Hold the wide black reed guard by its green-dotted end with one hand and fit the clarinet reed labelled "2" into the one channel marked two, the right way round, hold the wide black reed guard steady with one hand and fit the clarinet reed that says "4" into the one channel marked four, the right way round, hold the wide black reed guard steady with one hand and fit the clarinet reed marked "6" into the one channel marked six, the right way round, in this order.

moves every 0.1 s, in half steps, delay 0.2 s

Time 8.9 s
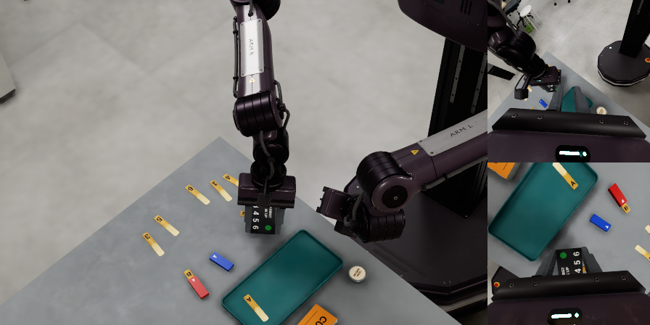C553 R488851474489596476401488497049e486770563 L520810462472569566590542493021e603742460

R533488507500470510500
R533488507500470510500
R531488506502470511500
R531488506502470511500
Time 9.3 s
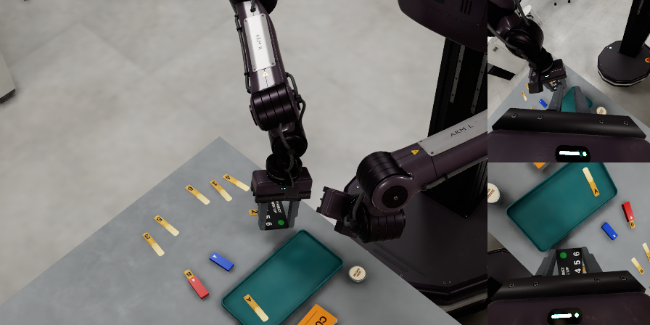C553 R495849475487595473406480474049e485769564 L520810462472569566590542493021e603742460

R533490507502472511500
R533490507500472510500e499486494
R531488506500470510500
R531488506502470513500
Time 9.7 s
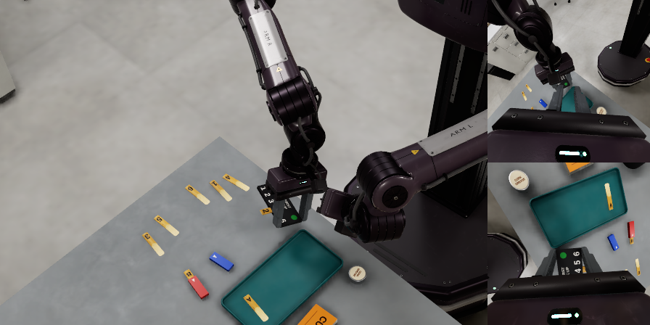C553 R502846476485595471416473453049e484767564 L520810462472569566590542493021e603742460

R531490506502470513500
R531492506502470513500
R529492506502472511500
R527490506502472513500
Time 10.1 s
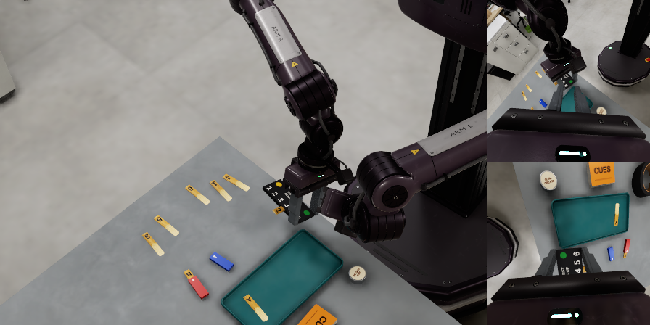C553 R509844477484593468432466435049e485765562 L521810462472569566590542493021e603742460

R525490505502472513500
R523492507503472513500
R521492506503470513500
R522492504502470513500
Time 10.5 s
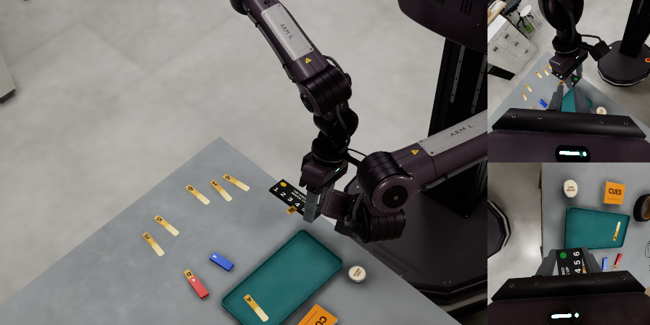C553 R515843478482592466451462422049e486763560 L521810462472569566590542493021e603742460

R520494504502472513500
R516494503501472515500 L503502507
R514494503503472515500 L498524518
R513496505503472513500 L494546531
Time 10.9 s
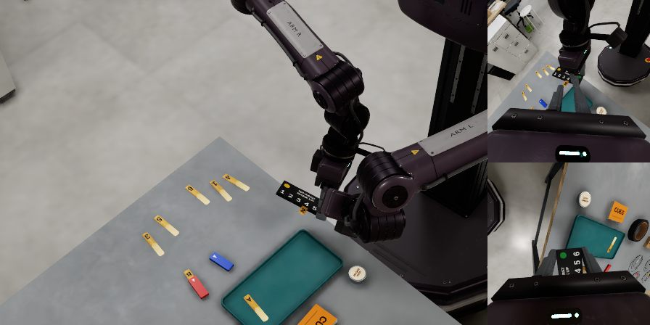C553 R519842478481591463474459412049e486761559 L520810462472569566590542493021e603742460

R510496502503472513500 L492556537
R508496502501474515500e502482492 L489556533
R505498503502478513500e504484493 L490548520
R502496502502482509500 L492538511
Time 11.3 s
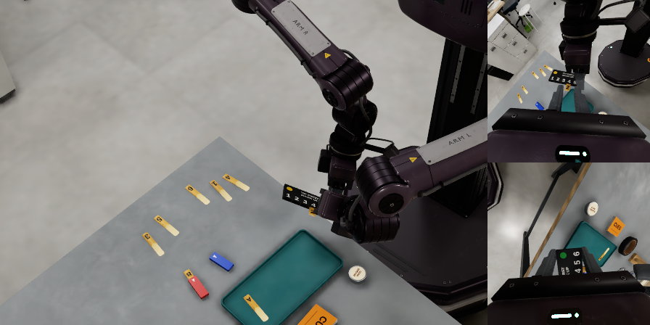C553 R521841478479590461499460408049e487758557 L519820468473569567590542493021e603750460

R500498502501490504500 L495520505
hold
hold
hold
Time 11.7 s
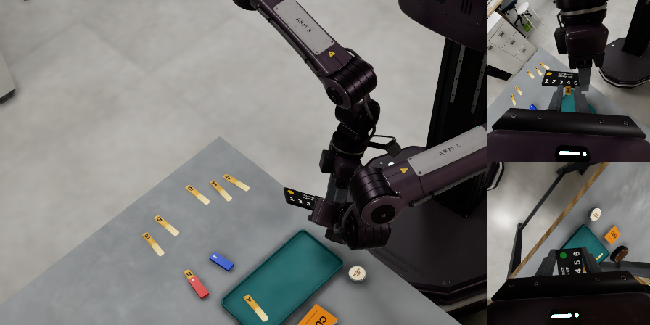C553 R522841478479589460511461408049e487757557 L517827469473569567590542493021e601753461

R502498502
hold
R500498502
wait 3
L497510505
L492522509
L491524514
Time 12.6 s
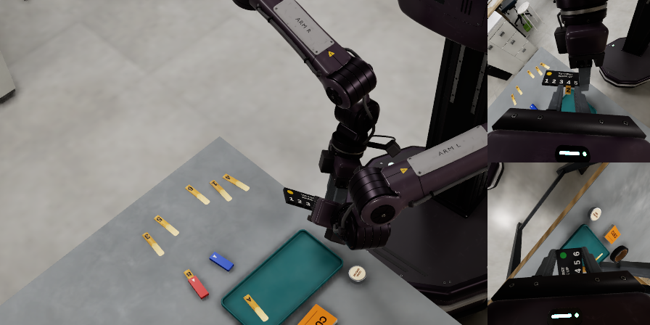C553 R522841478479589460511461408049e487757557 L517827469472569566590542493021e600753461

L492516517e481522512
L496510518e484520509
L502506513e488514508
L503502507
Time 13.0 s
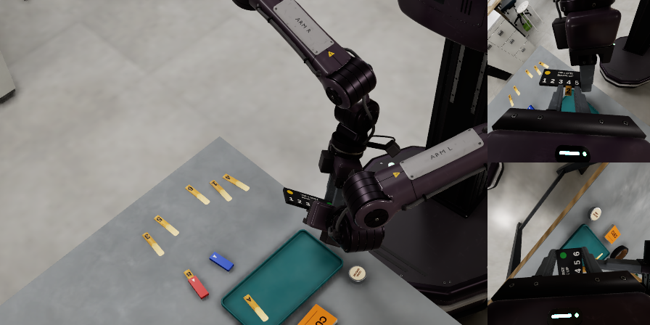C553 R522841478479589460511461408049e487757557 L514832472473569567590542493021e598757463

hold
hold
L503498505500500500479
hold
hold
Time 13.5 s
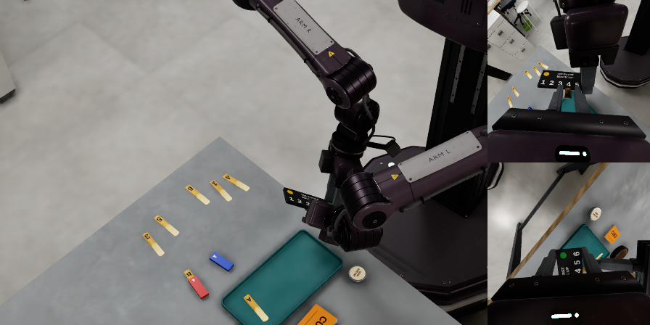C553 R522841478479589460511461408049e487757557 L514833473472569567590542493021e598758463

hold
hold
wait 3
L505494497
L508492489
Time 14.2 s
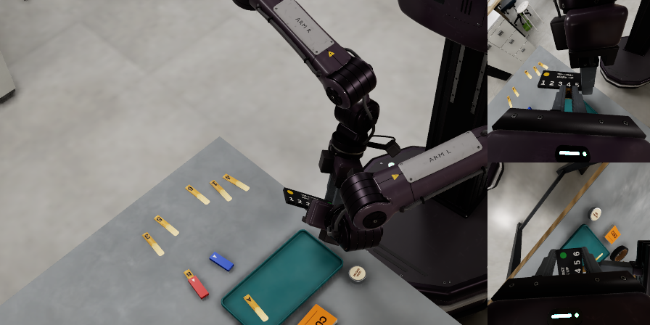C553 R522841478479589460511461408049e487757557 L514833473472569567590542493012e598758463

L509488477
L508486471
L507484467
L507482467
